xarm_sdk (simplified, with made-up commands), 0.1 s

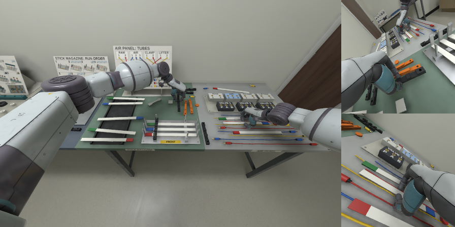R 664 -497 821, 0 0 -100, 100 -2 0, 5, tips 24 39 133, 27 74 135, 9 55 79. L 827 -59 889, 1 -1 -100, -5 100 -1, 3, tips 21 -41 153, 24 -74 155, 9 -55 79. Base. Head 0 48. Camera 196 0 1437, 67 0 -74, 0 -100 0
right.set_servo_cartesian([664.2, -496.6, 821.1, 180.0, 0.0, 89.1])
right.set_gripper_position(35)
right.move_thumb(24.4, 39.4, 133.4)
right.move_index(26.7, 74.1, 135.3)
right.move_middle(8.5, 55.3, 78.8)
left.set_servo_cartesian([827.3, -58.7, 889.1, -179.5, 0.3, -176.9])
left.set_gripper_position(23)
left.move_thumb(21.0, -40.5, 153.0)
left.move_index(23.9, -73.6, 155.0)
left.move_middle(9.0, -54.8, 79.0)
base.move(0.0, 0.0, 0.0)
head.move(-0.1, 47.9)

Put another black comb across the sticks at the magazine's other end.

right.set_servo_cartesian([663.2, -496.9, 817.0, 180.5, 0.1, 89.1])
right.set_gripper_position(0)
right.move_thumb(26.2, 47.4, 129.5)
right.move_index(27.7, 68.1, 133.2)
right.move_middle(8.5, 55.3, 78.7)
left.set_servo_cartesian([810.2, -62.7, 934.1, -179.5, 0.0, -176.9])
left.set_gripper_position(0)
left.move_thumb(22.9, -52.1, 149.9)
left.move_index(25.3, -62.6, 151.7)
left.move_middle(8.9, -54.9, 78.9)
base.move(0.0, -0.1, 0.0)
head.move(0.0, 47.8)
